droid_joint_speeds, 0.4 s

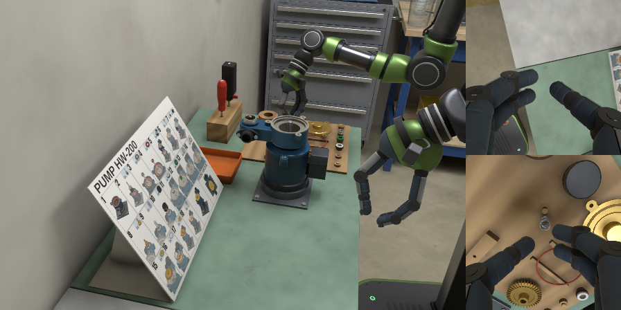R joints 23 1 99 36 -81 117, 490 -324 79, 0 0 -100, -76 -65 0, 18, tips 0 -18 145, 12 17 146, -12 18 146. L joints 49 -6 138 43 -92 115, 399 457 293, 34 25 -91, 87 -45 20, 13, tips 0 15 145, 12 -14 147, -12 -15 147. Torso joints 723. Base. Camera 590 1042 740, 5 -85 -52, -100 -7 2

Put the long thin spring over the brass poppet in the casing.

[0.00, 0.00, -0.25, 0.03, 0.20, -0.15, 0.87, 0.000, 0.005, 0.000, 0.000, -0.006, 0.001, 0.000, -0.006, 0.000, 0.00, 0.00, 0.00, 0.00, 0.00, 0.00, 0.90, 0.000, 0.000, 0.000, 0.000, 0.000, 0.000, 0.000, 0.000, 0.000, 0.000, 0.000, 0.000, 0.000]
